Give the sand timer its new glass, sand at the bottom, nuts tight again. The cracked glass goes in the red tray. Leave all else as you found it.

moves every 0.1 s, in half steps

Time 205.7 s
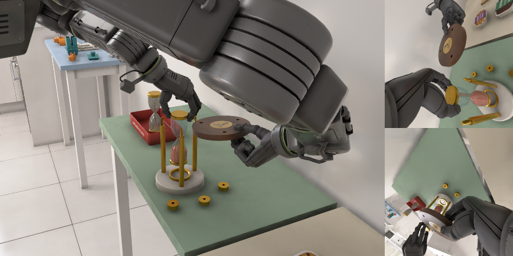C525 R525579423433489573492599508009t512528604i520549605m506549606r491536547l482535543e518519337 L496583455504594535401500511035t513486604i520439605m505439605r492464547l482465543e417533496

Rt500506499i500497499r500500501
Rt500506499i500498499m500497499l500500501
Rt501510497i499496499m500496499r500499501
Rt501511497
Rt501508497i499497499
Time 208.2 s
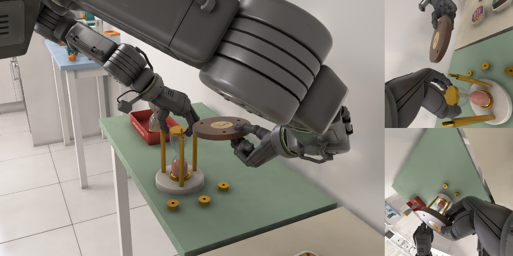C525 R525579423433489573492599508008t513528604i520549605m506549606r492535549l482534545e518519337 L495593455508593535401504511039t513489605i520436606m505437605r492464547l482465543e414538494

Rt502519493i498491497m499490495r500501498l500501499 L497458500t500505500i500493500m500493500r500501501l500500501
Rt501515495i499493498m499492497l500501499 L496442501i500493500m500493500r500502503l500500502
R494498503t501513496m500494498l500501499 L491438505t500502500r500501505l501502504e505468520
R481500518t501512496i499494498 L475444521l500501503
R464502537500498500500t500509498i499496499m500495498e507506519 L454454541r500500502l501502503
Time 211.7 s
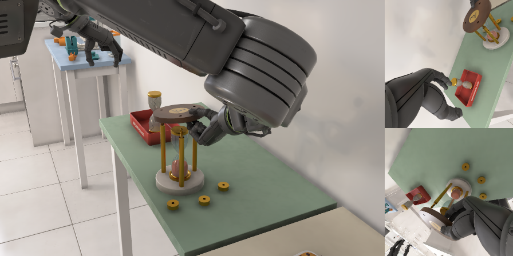C525 R503582448429489569492599508008t513528604i520549605m505549606r492536547l481535542e520526351 L442568508497595531401500490050t513493605i520429606m505430605r492466556l482468550e350508513

Rm500493497
R499498499t501512496i499494498
Rt501510497i499495499m499494498
Rt501509497i499496498m499495498
Rt501508498i499496499
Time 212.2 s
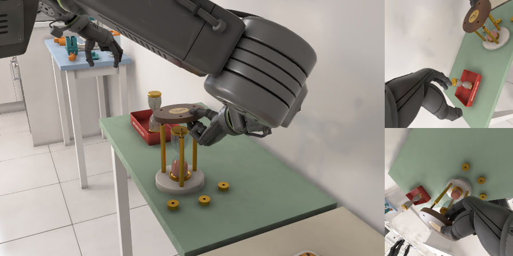C525 R503582448429489569492599508009t513528604i520549605m505549606r492536547l481535542e520526351 L442568508497595531401500490050t513493605i520429606m505430605r492466556l482468550e350508513

R500504497506498506500t500506499i499497499m500497499r499500501l501500501
R503514494515496516500t500507498r500499501
R503522492521496519500r500499501
R502524493518498516500t500506498i500498499r500499501l500499501
R500522494t500504499m500498499r500500502l500499502
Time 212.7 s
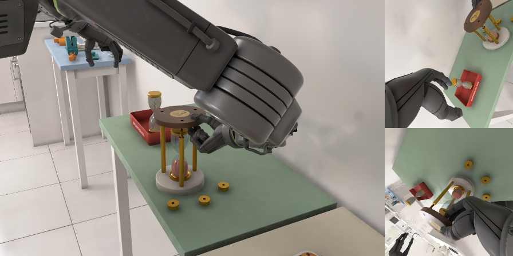C525 R504585447429476566483597517010t512527605i520550605m505549606r492535549l482534544e517532352 L442568508497595531400500490050t513493605i520429606m505430605r492466556l482468550e350508513

R500520497504500504500r500500502e486528508
R499520499t501508498i499497499m500496498
R496522498t501510497i499496499m500495498r500500499
R497524497t501511497i499495499r500500498l500501499
R499522499t500511497l500501498
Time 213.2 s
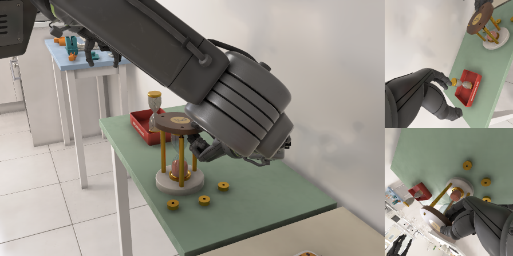C525 R504590447429474566482597518009t513528605i520550606m506548605r492535549l482535545e515536354 L442568508497595531400500490050t513493605i520429606m505430605r492466556l482468550e350508513

R500516500t500510497m499497499r500501498
Rt500508498i500496499
Rt500506498i500497499m500498499
Rt500505499i500498499m500499500r500499501l501499501
Rt501504499r500499502l501499502
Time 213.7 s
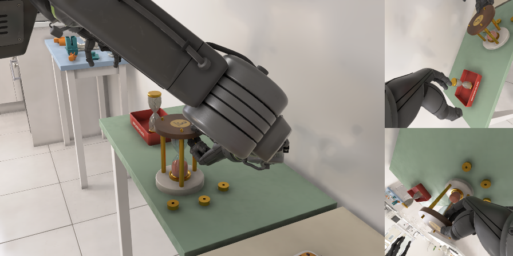C525 R504591447429474566482597518010t512527605i520549605m505549606r492535548l482534544e514538355 L442568508497595531400500490050t513493605i520429606m505430605r492466556l482468550e350508513

Rt501503499i499499499r500499503l500499503
Rr500499503
R499486499i500499500r500499503l500499502
R499472499t501508498i500497499m500496498
R499460499t501512496i499494498m500494497r500500499l501500499
